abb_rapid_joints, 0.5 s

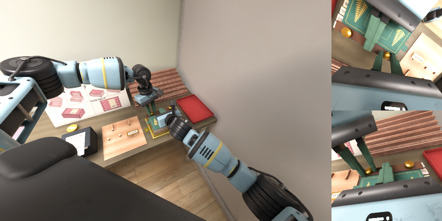R joints 79 -1 -73 79 6 -36 43, 574 208 73, 63 69 -36, 74 -67 2, 0. L joints 122 46 -105 90 -76 73 -74, 540 247 78, -8 -18 -98, -91 42 0, 21. Torso joints 374. Base. Head 22 47. Camera 196 28 516, 64 26 -73, 37 -93 0
T_ROB_R: MoveAbsJ [78.8,-0.7,-73.3,79.4,6.4,-36.0,42.7], vmax, fine, tool0;
T_ROB_R: g_MoveTo 0.0;
T_ROB_L: MoveAbsJ [122.2,45.8,-105.2,89.8,-76.3,73.4,-74.1], vmax, fine, tool0;
T_ROB_L: g_MoveTo 21.2;
Set_torso [374.2];
Set_base [0.0,0.0,0.0];
Set_head [21.9,47.0];

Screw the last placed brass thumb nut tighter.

T_ROB_R: MoveAbsJ [79.4,-1.5,-75.3,75.2,10.0,-36.6,41.6], vmax, fine, tool0;
T_ROB_L: MoveAbsJ [119.6,45.0,-105.6,87.7,-77.2,71.7,-75.7], vmax, fine, tool0;
T_ROB_L: g_MoveTo 0.0;
Set_torso [372.9];
Set_base [0.0,-0.1,0.0];
Set_head [21.8,47.0];
